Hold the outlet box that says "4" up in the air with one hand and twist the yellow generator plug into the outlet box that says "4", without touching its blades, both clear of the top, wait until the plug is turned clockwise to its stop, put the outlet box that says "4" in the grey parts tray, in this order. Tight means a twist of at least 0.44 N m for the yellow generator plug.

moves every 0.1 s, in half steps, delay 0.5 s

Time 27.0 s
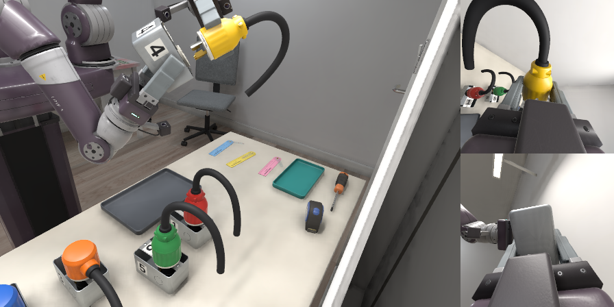C530 R476520370564424507529515405065e402506369 L494513372527539412463420454054e430446442

L488492497
hold
hold
hold
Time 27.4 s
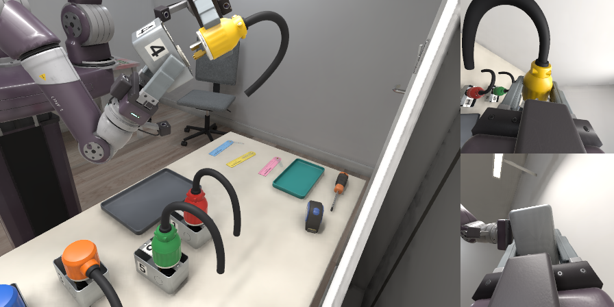C530 R477520370564424507529515405065e402506369 L494513372527538412462420454054e429445442

hold
L494500500500502500500
L487502499
L486504498
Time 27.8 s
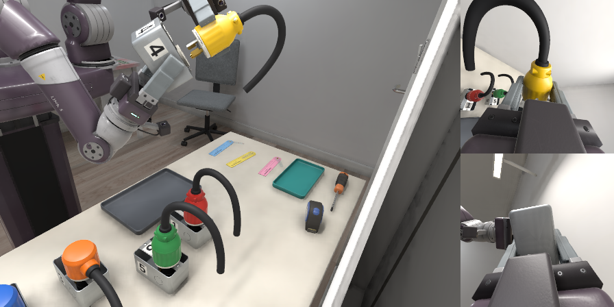C530 R476520370564424507529515405065e402506369 L492512371529537412459422454054e427445442

L486504498
L486504498
L486504498502502501500
L486504497
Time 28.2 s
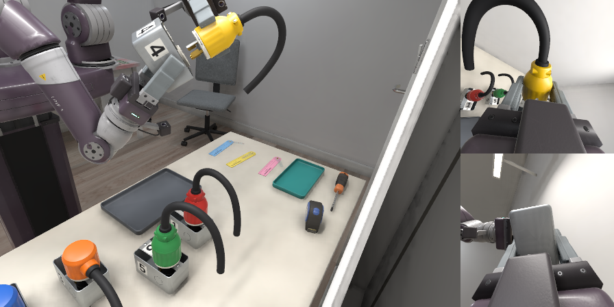C530 R476520370564424507529515405065e402506369 L492513371529537412459422454054e428445442

L486504498
hold
hold
hold
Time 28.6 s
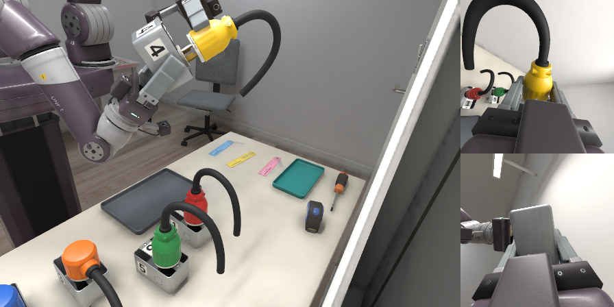C530 R476520370564424507529515405065e402506369 L490514371528537412459422454054e427445442

L496498500
L490502498
L482504497500502500500
L477508497502504501500
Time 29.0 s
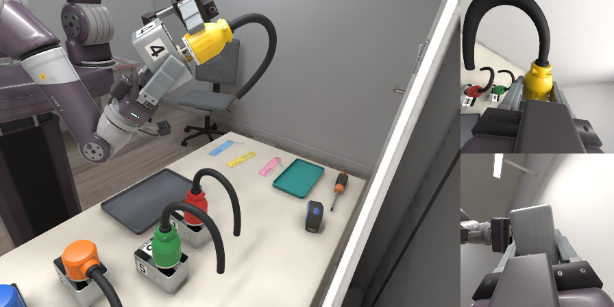C530 R476520370564424508529515405065e402506369 L488516371528538412459422454054e426445442

L474510496
L472512495503506503500
L470514494
L476512496502506505500
hold
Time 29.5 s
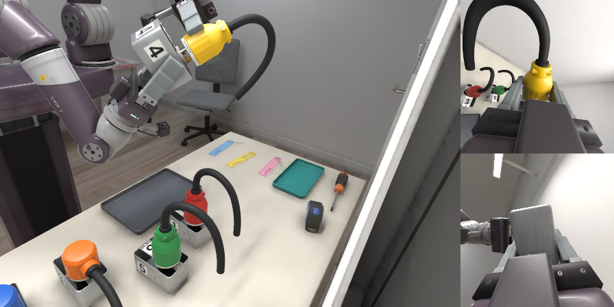C530 R476520369564424507529515405065e402506369 L487516370528537412459422454054e426445442

L487504501
hold
L493500501500500500500
L497498503498498499500
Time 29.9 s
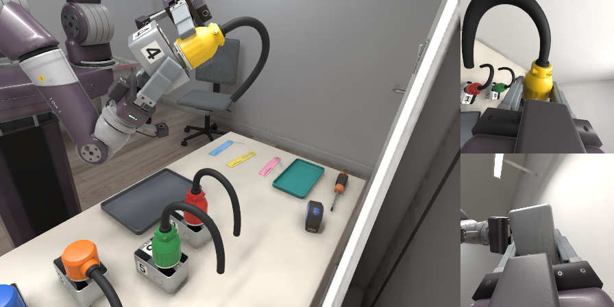C530 R476520369564424508529515405064e402506369 L484518370527538412458422454054e425445441

L497498503
hold
hold
L494498500491506496500
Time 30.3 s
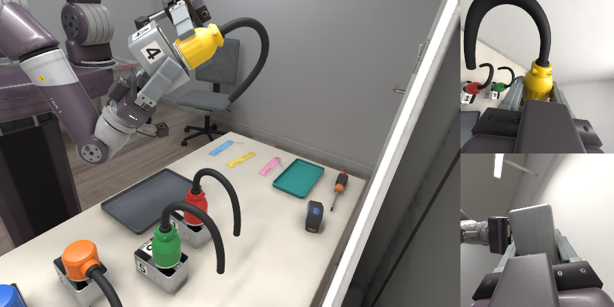C530 R475521370564424508529515405065e402506369 L484518370527538412458422454054e425445441

L494498498481512494500
L494498498477514493500
L494498500475516492500
L494498500475516492500
L494498500477514493500
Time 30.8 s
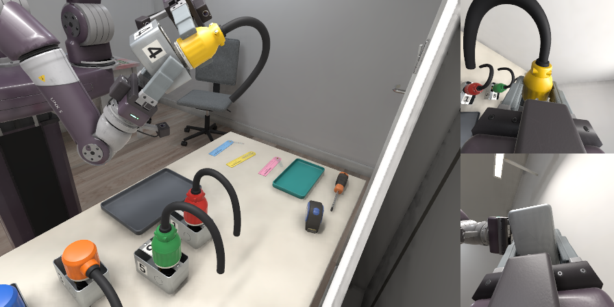C530 R476520370564424509530514406065e402506369 L485517370528538412459422454054e425445441

L492498499479514493500
L492498499479514493500
L493498497481514494500
L494498498483512493500
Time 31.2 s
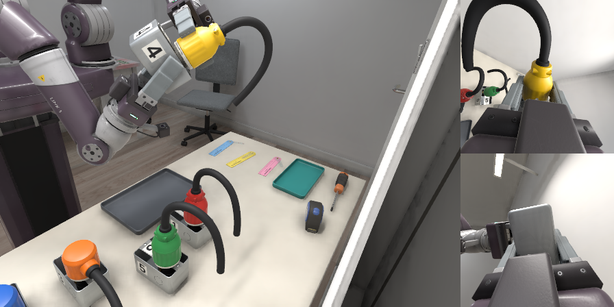C530 R476520370564424509529513405065e402506368 L485517370520523405452417470054e433449440

L499494502487510495500
L503492503
L504492502
hold
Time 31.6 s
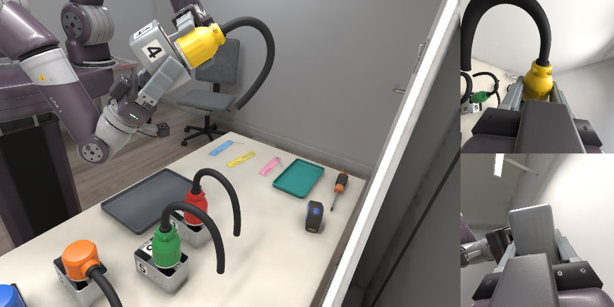C530 R476520370565424508528513405065e402506369 L484517370512508401448416487054e442454439

hold
L496498500501498498521
L494500500507500499500
L490502487516512502500
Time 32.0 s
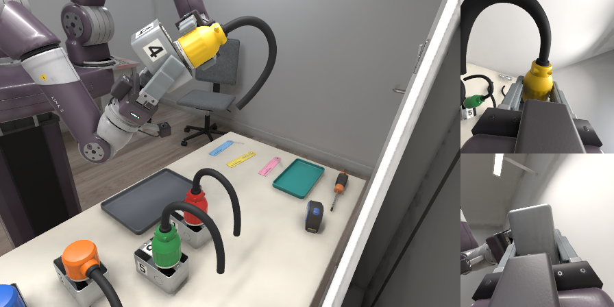C530 R477520370565424508527513405065e402506369 L485516370508501400446416495054e445457439

L488504476527524507500
L487506473533530509500
L488504476531530508460
L493500486520518504460
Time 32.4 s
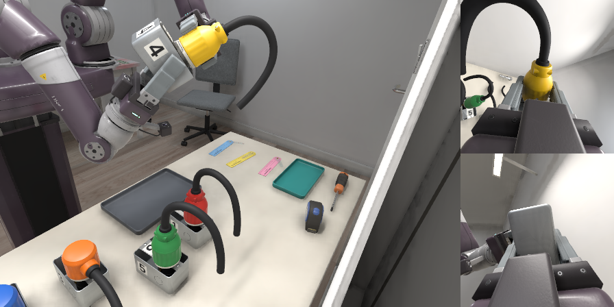C530 R477520370565424508528514405065e402506369 L485516370508502400447416494054e445457439

L493496495506506500460
L494496500500500500490
L494496500500498500490
L494496498500500500490
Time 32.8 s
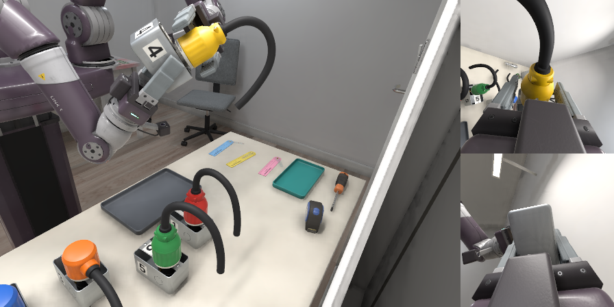C530 R476520370565424507529515405065e402506369 L483517365492520402449415487075e444455438

hold
hold
hold
hold
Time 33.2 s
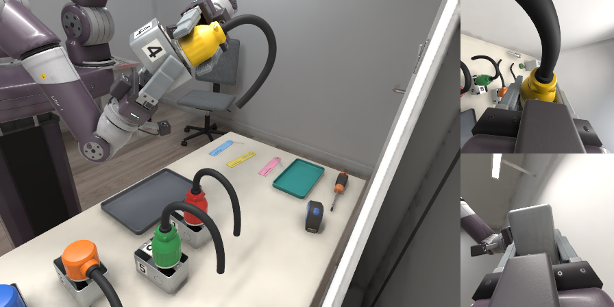C530 R476520369565424506528516405065e402506369 L483518364484528405449415484059e445455437

hold
R498498504498498499530
hold
hold
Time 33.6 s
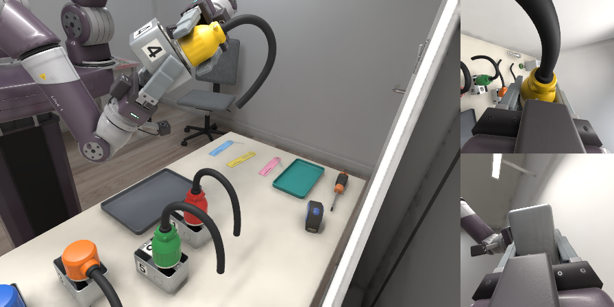C530 R476520369565424506528516405065e402506369 L483518364483528405449415484059e445455437

hold
R485510500496498509500
R470530499491496522500
R458542496488494530500e461482480
R454548492487492531500e462478476 Le503500499
R452550485483488532500e478474459 Le500504500
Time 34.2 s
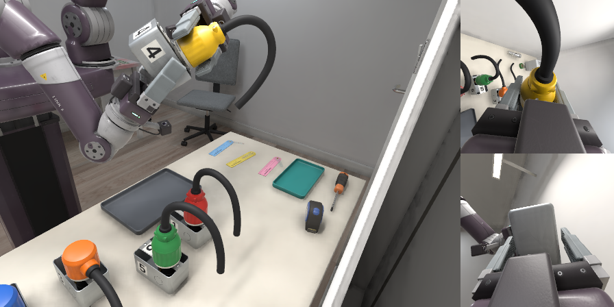C530 R477519370564424507528515405094e402506369 L483518364483529406449415483059e445455436

R450550473478484528500e482476439 Le498506499
R448548459473476524500 L493520512499504491500
R444548447469470522500 L480562537499512476500
R439550438466466520500 L471590555497518466500
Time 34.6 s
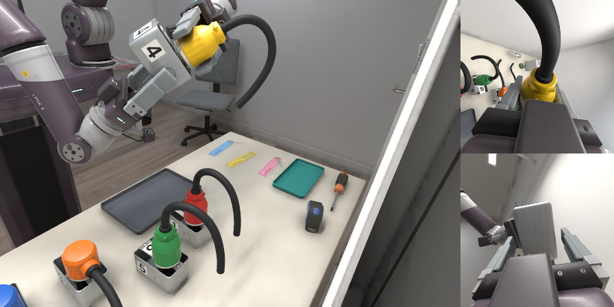C530 R470527369576437514529514405094e395501365 L483518364483528406449415484059e445454436

R437550437464464520500 L469598561496520462500
R451538452470472516500 L470598561498520462500
R475518477484486508500 L469600561500520463500
L468598556498520462500
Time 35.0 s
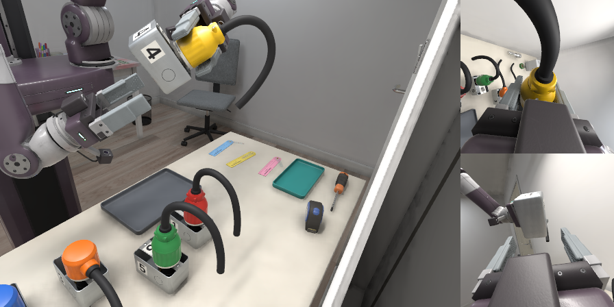C530 R461537364584455531538506408094e391498354 L482520365483529406447417484059e445456437

L468596552497520464500
L467594543499518465500
L465592533499518465500
L465588527498518467500
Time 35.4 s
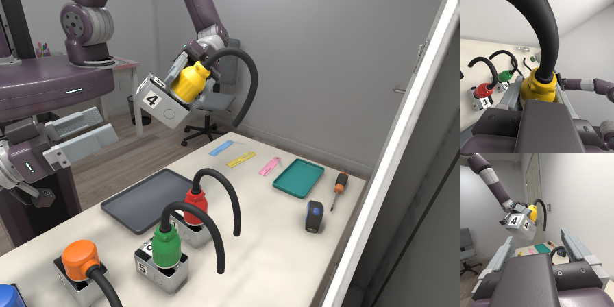C530 R449547351577477559559492420094e382498338 L476541377478531408424436496059e454464440

L464588524498518467500
L467588523499518465500
L467586523499518465500
L473566517500514474500
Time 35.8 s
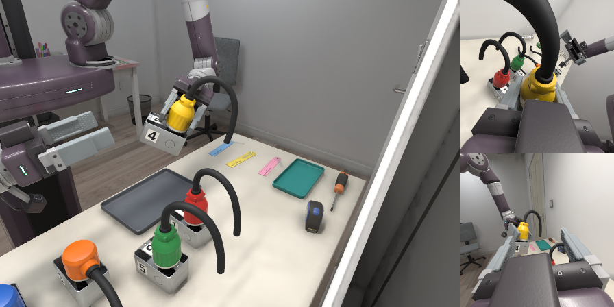C530 R449547350577480561561491421094e382498337 L470563388475536410409460510059e462477444

L485528509
hold
hold
hold
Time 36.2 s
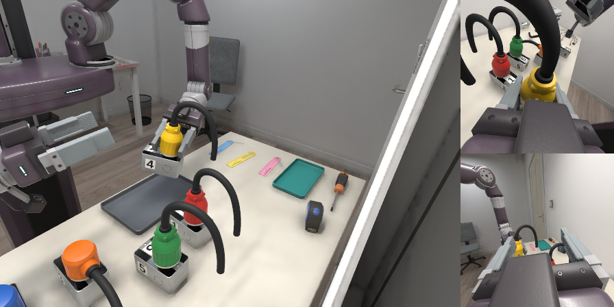C530 R449547350577480561561491421094e382498337 L463584393473540413404486523059e467492446

hold
hold
L501496503
hold
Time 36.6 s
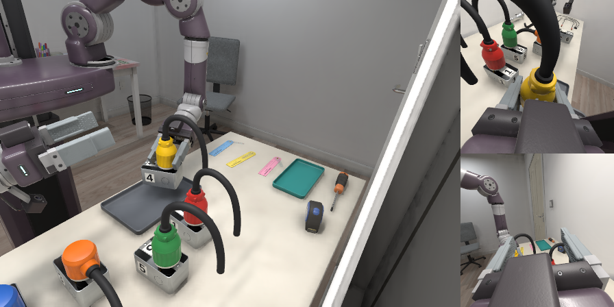C530 R449547350577480561561491421094e382498337 L460593395473543414404497529059e469499446

hold
hold
hold
L495514502
L494532504498500499500
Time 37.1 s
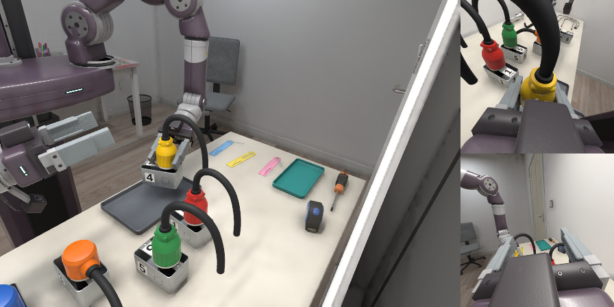C530 R449547350577480561561491421094e382498337 L460593395473543414404497529059e469499447

L496538505
L497534503498498499500
L497526503
L495520502
L497514501
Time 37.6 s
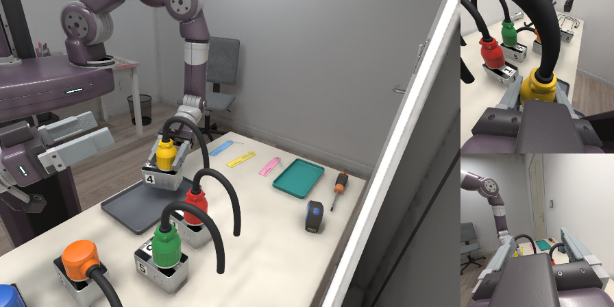C530 R449547350577479561561491421094e382498337 L459595395473543414404497529059e469500447

L497510501
L499506502
R498500499 L499506502501500498500
hold
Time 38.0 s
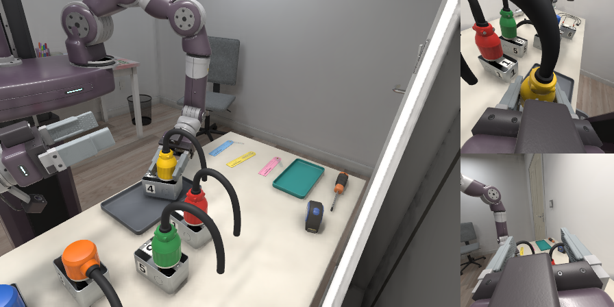C530 R449547350577480561561491421094e382498337 L459603396473542413404498528059e471509447

hold
L497502501501500498535
L500496504
L506484526
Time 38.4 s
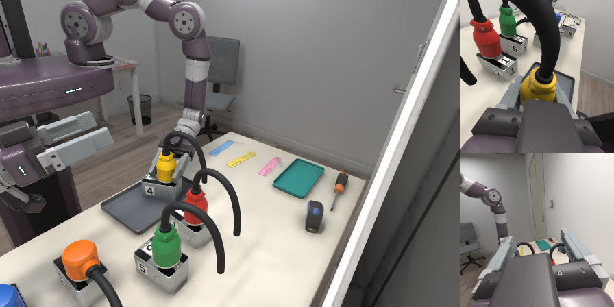C530 R448547350577479561561491421094e382498337 L459604396473541413404498529059e471512448

L513472553
L517468565
L521470571
L521474576
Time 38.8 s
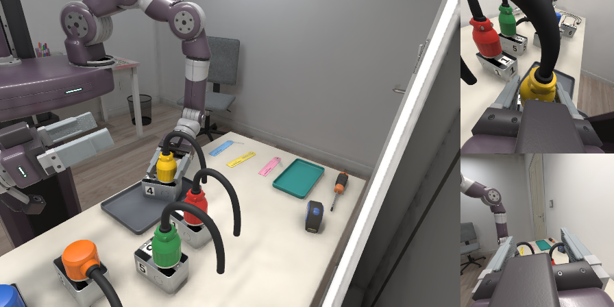C530 R449548350577479561561491421094e382498337 L459604396473542413404498529085e471512447

L523474576
L513484548
hold
hold
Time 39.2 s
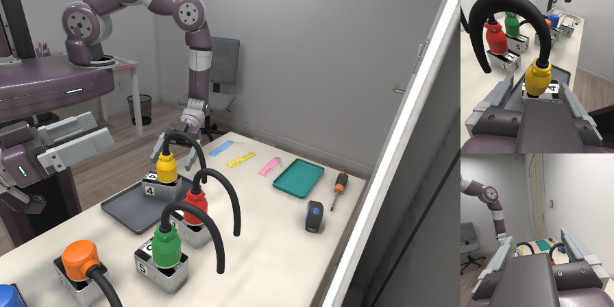C530 R448547350577479561561491421094e382498337 L463599407474542413404498528094e471507457

L498498499
hold
hold
hold
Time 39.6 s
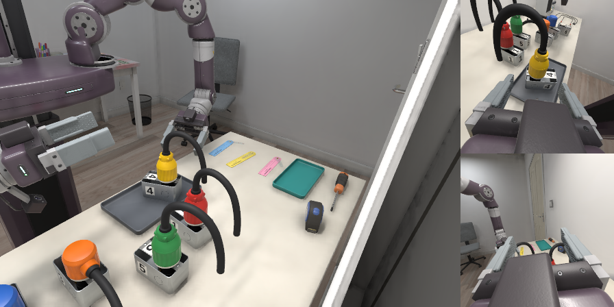C530 R449548350577480561561491421094e382498337 L466595420474542413404498528094e470503468

L498500499
hold
hold
hold
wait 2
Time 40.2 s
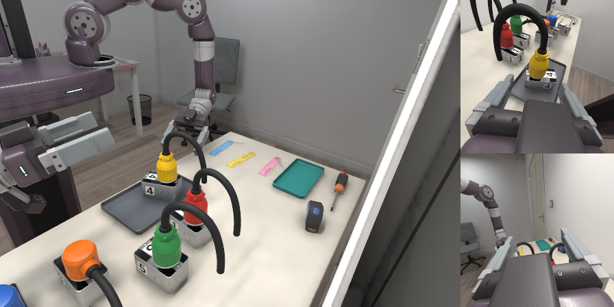C530 R449548350577480561561491421094e382498337 L466595420473542413404498529094e470503468

hold
hold
hold
hold
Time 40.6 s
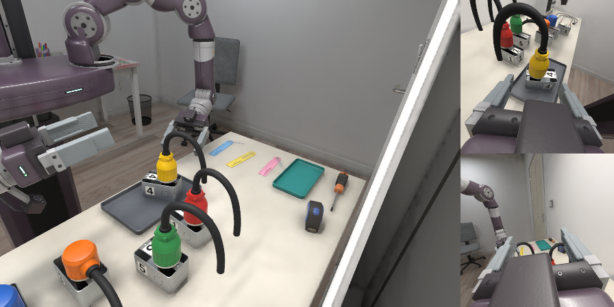C530 R449548350577480561561491421094e382498337 L466595420473542413404498529094e470503468

hold
hold
hold
hold
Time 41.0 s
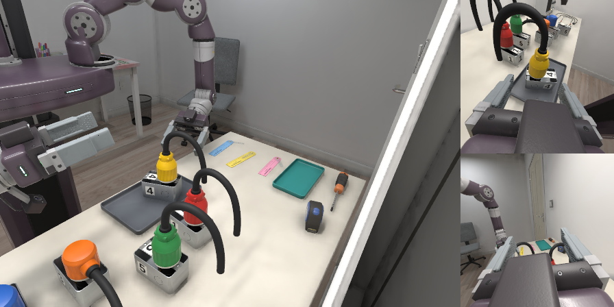C530 R449548350577480561561491421094e382498337 L466595420473542413404498529094e470503468

hold
hold
hold
hold
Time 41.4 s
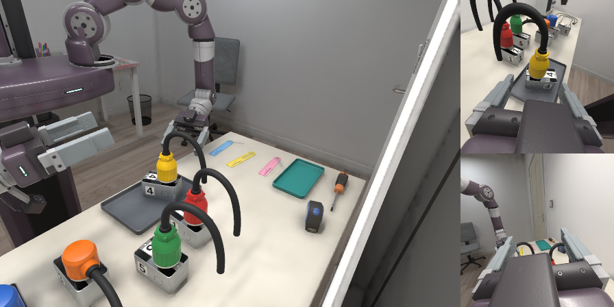C530 R449548350577480561561491421094e382498337 L466595420473542413404498529094e470503468

hold
hold
hold
hold
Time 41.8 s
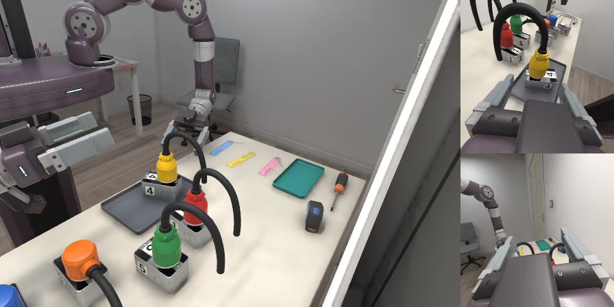C530 R449548350577480561561491421094e382498337 L466595420473542413404498529094e470503468

done
